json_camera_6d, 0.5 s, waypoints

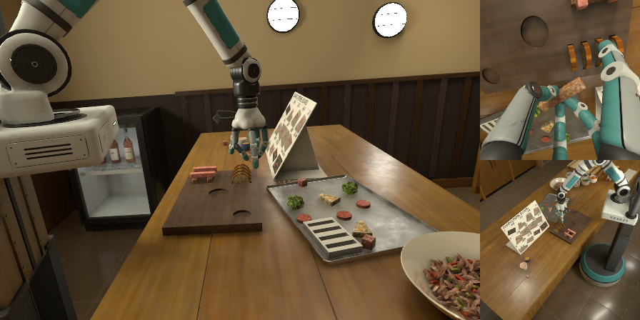R 34 -14 933, 7 95 30, 91 -18 36, 16, tips 0 -15 146, 89 -29 145, 10 13 146, -9 13 146, -89 -29 145. Base. Camera 402, -7 -95 -30
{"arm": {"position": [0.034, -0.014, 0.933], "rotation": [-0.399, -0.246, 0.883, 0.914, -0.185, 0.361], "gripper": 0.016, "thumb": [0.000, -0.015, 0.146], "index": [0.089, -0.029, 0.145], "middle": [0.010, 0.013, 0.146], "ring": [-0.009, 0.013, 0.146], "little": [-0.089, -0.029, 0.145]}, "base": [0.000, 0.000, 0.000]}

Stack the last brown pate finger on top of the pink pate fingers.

{"arm": {"position": [-0.095, -0.023, 1.009], "rotation": [-0.077, -0.299, 0.951, 0.995, -0.088, 0.053], "gripper": 0.001, "thumb": [0.000, -0.007, 0.142], "index": [0.089, -0.029, 0.145], "middle": [0.010, 0.007, 0.144], "ring": [-0.008, 0.007, 0.144], "little": [-0.090, -0.029, 0.145]}, "base": [0.000, 0.000, 0.000]}
